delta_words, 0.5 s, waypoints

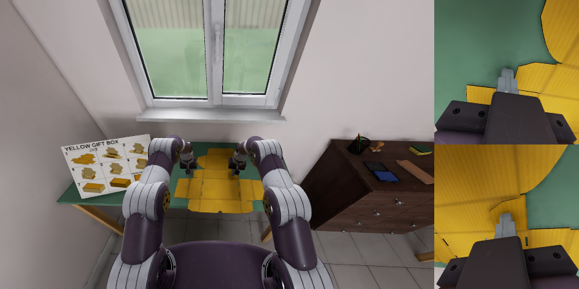R 100 756 528, -16 99 1, 99 16 -2, 0. L -166 762 536, 1 100 0, 100 -1 -1, 0. Base. Camera 1515, 0 69 72, 100 0 0

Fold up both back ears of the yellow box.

R down 5 tipaway 0 L right 14 up 12 tipaway 0 B500500500
